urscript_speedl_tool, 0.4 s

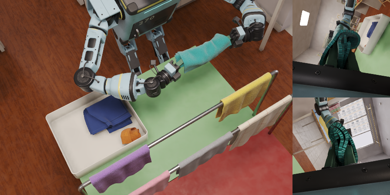R 127 1239 886, 74 -5 67, 6 -99 -14, 12. L 274 1245 975, -94 -5 -34, -9 99 11, 15. Base. Camera 2372, -4 87 49, 100 4 0

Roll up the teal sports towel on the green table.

speedl(in_tool([0.000, -0.002, -0.001, 0.05, 0.01, -0.10]), a=5) # right
rq_move(236) # right
speedl(in_tool([0.000, 0.001, 0.000, -0.04, 0.00, 0.11]), a=5) # left
rq_move(231) # left
set_base([0.000, 0.000, 0.000])
